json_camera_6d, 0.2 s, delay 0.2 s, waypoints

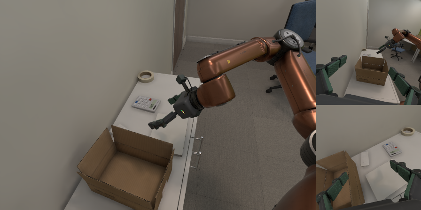R 11 32 742, -61 26 75, 51 -60 62, 138. L -217 222 325, 22 -49 84, 95 31 -6, 138. Camera 751, -2 -73 -68
{"right": {"position": [0.011, 0.032, 0.742], "rotation": [-0.612, -0.757, -0.228, 0.508, -0.598, 0.620], "gripper": 0.138}, "left": {"position": [-0.217, 0.222, 0.325], "rotation": [0.233, -0.811, -0.537, 0.947, 0.314, -0.063], "gripper": 0.138}}

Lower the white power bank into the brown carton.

{"right": {"position": [0.011, 0.018, 0.754], "rotation": [-0.589, -0.775, -0.227, 0.537, -0.586, 0.607], "gripper": 0.138}, "left": {"position": [-0.217, 0.222, 0.326], "rotation": [0.234, -0.811, -0.537, 0.947, 0.315, -0.063], "gripper": 0.138}}
